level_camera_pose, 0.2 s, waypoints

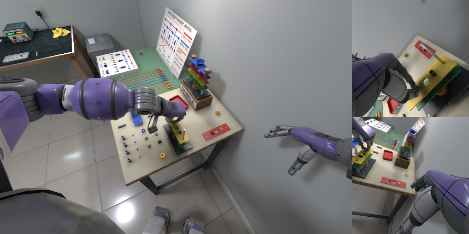R 322 404 154, -17 99 -3, -16 0 99, 96, tips 15 -12 123, 21 106 124, 4 106 125, -13 107 122. L -5 493 332, -8 97 23, -95 -1 -31, 2, tips 17 -34 124, 19 -58 127, 7 -45 63, -11 -43 56. Base. Camera 605, 0 82 58, 100 0 0
R580601288483599497484500599096t500500500i500500500m500500500r500500500 L499623333492597523405499469002t500500500i500500500m500500500r500500500 B500500500

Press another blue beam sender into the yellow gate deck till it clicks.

R581601289 L499623333492597523405499469003i497500500
